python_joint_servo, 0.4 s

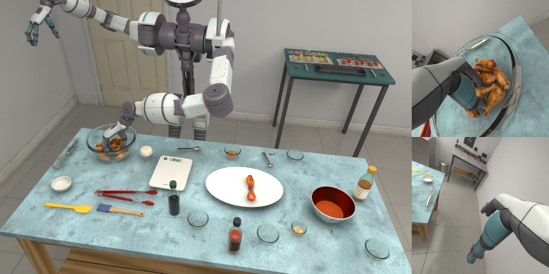R joints 111 131 -67 116 94 -86 5, 191 -740 449, 1 0 -100, 94 -34 1, 119, tips 21 -14 152, 30 130 154, 6 130 155. L joints 89 13 -108 107 44 -52 46, 514 -229 29, 11 11 -99, -45 89 5, 30, tips 21 -31 153, 29 -78 155, 6 -85 154. Torso joints 561. Base. Camera 1605 469 1060, -78 -16 -61, -22 97 3
right.servo_j([1.937, 2.284, -1.163, 2.023, 1.648, -1.493, 0.080])
right.gripper.move(0.119)
right.move_thumb(0.021, -0.014, 0.152)
right.move_index(0.030, 0.130, 0.154)
right.move_middle(0.006, 0.130, 0.155)
left.servo_j([1.560, 0.222, -1.879, 1.861, 0.764, -0.913, 0.803])
left.gripper.move(0.030)
left.move_thumb(0.021, -0.031, 0.153)
left.move_index(0.029, -0.078, 0.155)
left.move_middle(0.006, -0.085, 0.154)
torso.move(0.561)
base.move(0.000, 0.000, 0.000)

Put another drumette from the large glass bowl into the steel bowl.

right.servo_j([1.938, 2.285, -1.162, 2.024, 1.649, -1.494, 0.079])
left.servo_j([1.577, 0.221, -1.872, 1.873, 0.789, -0.931, 0.797])
left.gripper.move(0.015)
left.move_thumb(0.022, -0.041, 0.152)
left.move_index(0.029, -0.071, 0.153)
left.move_middle(0.006, -0.082, 0.154)
